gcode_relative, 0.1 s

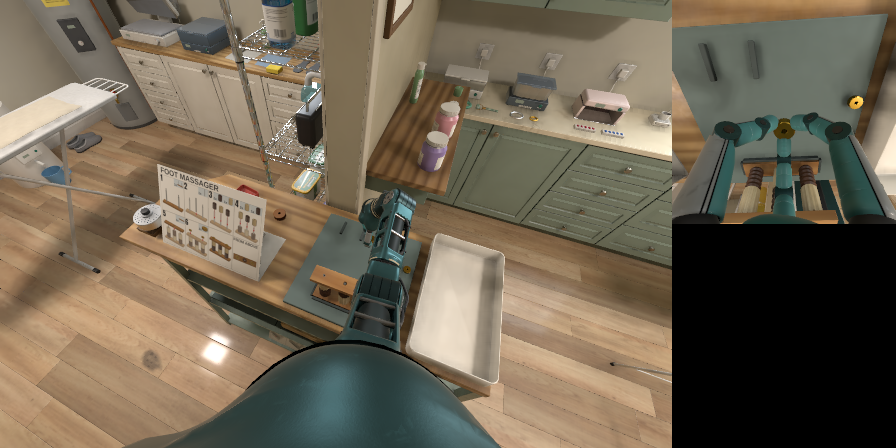R 627 -48 125, 0 0 -100, -75 -66 0, 19, tips 0 -17 152, 15 9 152, -17 10 153. Base. Camera 105 9 866, 60 7 -79, 12 -99 0

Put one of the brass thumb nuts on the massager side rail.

G91 G1 X-17.9 Y13.9 Z7.4 A0.0 B-0.1 C4.5 S3.8
M100 (thumb) 0.0 2.0 -2.0
M100 (index) -3.0 -2.0 -3.0
M100 (middle) 2.0 -2.0 -3.0
